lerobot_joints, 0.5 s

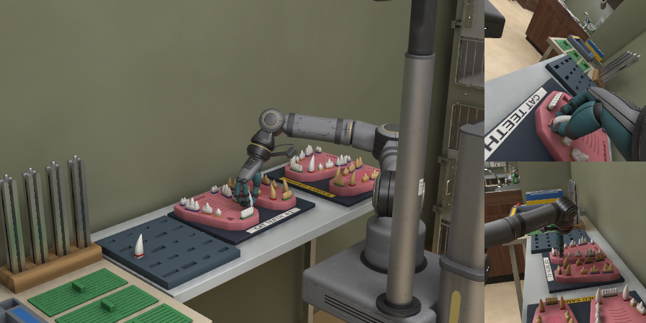R joints 59 84 94 93 -51 76 -60, 476 48 861, -4 1 -100, -2 100 1, 10, tips 13 24 105, 18 47 107, 3 47 105. Torso joints 469. Base. Camera -744 1271 1605, 67 -66 -34, -70 -71 0
{"j1.pos": 59.0, "j2.pos": 83.9, "j3.pos": 94.4, "j4.pos": 92.6, "j5.pos": -50.8, "j6.pos": 75.7, "j7.pos": -59.6, "grip.pos": 12, "thumb_x.pos": 13.2, "thumb_y.pos": 24.2, "thumb_z.pos": 105.2, "index_x.pos": 18.1, "index_y.pos": 46.5, "index_z.pos": 106.5, "middle_x.pos": 3.1, "middle_y.pos": 47.2, "middle_z.pos": 105.1, "t1.pos": 469.3, "forward.pos": 0.0, "left.pos": 0.0, "turn_left.pos": 0.0}

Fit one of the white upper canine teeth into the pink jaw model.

{"j1.pos": 59.1, "j2.pos": 84.6, "j3.pos": 93.2, "j4.pos": 93.0, "j5.pos": -51.5, "j6.pos": 74.6, "j7.pos": -60.1, "grip.pos": 0, "thumb_x.pos": 13.2, "thumb_y.pos": 31.2, "thumb_z.pos": 103.2, "index_x.pos": 17.4, "index_y.pos": 40.5, "index_z.pos": 104.5, "middle_x.pos": 3.2, "middle_y.pos": 45.9, "middle_z.pos": 104.6, "t1.pos": 469.3, "forward.pos": -0.1, "left.pos": 0.0, "turn_left.pos": 0.0}
